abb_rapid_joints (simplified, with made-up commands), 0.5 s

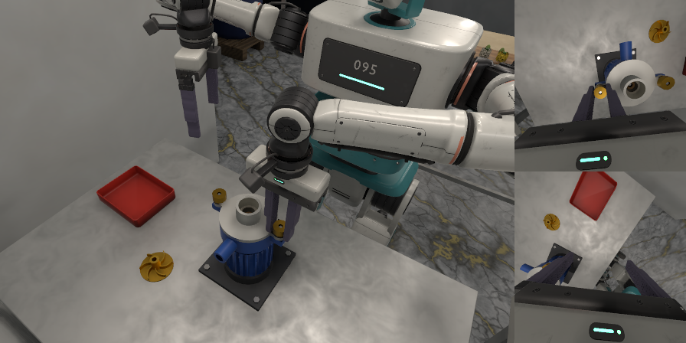R joints 120 67 -94 123 -67 103 124, 340 -280 279, 0 0 -100, -91 -42 0, 128. L joints 106 13 -99 87 -74 86 -105, 454 11 200, 0 0 -100, 5 -100 0, 27. Torso joints 347. Base. Camera 785 188 708, -59 -41 -69, -59 81 2
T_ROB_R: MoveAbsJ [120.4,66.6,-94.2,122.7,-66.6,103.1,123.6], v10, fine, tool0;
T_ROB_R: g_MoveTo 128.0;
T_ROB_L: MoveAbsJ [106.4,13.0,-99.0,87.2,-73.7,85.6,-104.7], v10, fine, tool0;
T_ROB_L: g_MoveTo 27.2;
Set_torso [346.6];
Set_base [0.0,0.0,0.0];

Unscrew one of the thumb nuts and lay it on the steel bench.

T_ROB_R: MoveAbsJ [120.3,66.7,-94.3,122.7,-66.7,103.1,123.5], v10, fine, tool0;
T_ROB_L: MoveAbsJ [110.5,12.0,-104.2,87.1,-69.4,81.7,-42.7], v50, fine, tool0;
T_ROB_L: g_MoveTo 0.1;
Set_base [-0.2,0.0,0.0];
